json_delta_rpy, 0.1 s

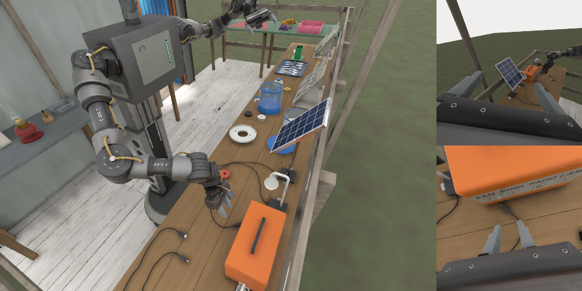R 613 -277 886, 35 2 -94, 4 -100 0, 34. L 448 432 1372, 66 -73 -19, -74 -59 -32, 110. Camera 825 -646 1635, -39 62 -68, 87 50 -4

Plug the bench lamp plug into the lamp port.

{"right": {"position": {"x": -17.4, "y": 12.4, "z": -4.8}, "rotation": {"roll": 0.1, "pitch": -0.1, "yaw": -0.5}}, "left": {"position": {"x": 0.7, "y": -0.1, "z": 0.0}}}
